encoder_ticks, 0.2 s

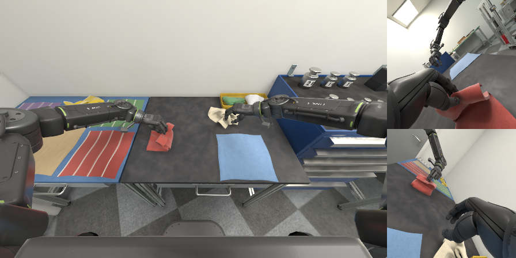R joints 101 54 -126 91 -9 27 90, 559 -175 931, 15 34 -93, 40 84 37, 20, tips 13 23 105, 20 56 106, 5 55 105, -8 34 55, -18 33 50. L joints 89 45 -119 78 -11 53 74, 520 146 887, -2 -40 -92, 5 92 -40, 4, tips 13 -29 105, 21 -45 106, 6 -47 106, -8 -36 47, -18 -35 43. Torso joints 711. Base. Head 0 50. Camera 131 0 1377, 64 0 -77, 0 -100 0
3193,2659,615,3088,1947,2356,3074,20,13,23,105,20,56,106,5,55,105,-8,34,55,-18,33,50,3057,2563,695,2930,1928,2653,2885,4,13,-29,105,21,-45,106,6,-47,106,-8,-36,47,-18,-35,43,711,0,0,2048,2047,2618

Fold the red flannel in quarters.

3193,2659,615,3088,1947,2356,3074,20,13,23,105,20,56,106,6,56,105,-8,34,55,-17,33,50,2996,2568,729,2866,1965,2714,2822,0,14,-46,99,18,-36,102,5,-38,101,-9,-36,47,-18,-35,43,711,0,0,2048,2049,2618
